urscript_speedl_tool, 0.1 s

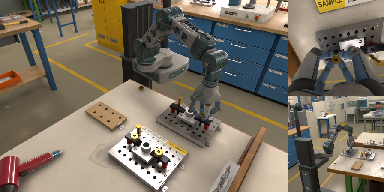R 262 606 680, 0 100 0, 11 0 99, 24, tips 0 -21 156, 22 0 156, 0 22 157, -22 0 156. Base. Camera 703, 0 60 80, 100 0 0

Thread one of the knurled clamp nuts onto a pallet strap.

speedl(in_tool([0.000, 0.002, 0.005, 0.00, 0.00, 0.00]), a=5)
rq_move(239)
set_thumb([0.000, 0.000, 0.000])
set_index([0.000, 0.000, 0.000])
set_middle([0.000, 0.000, 0.000])
set_ring([0.000, 0.000, 0.000])
set_base([0.000, 0.000, 0.00])
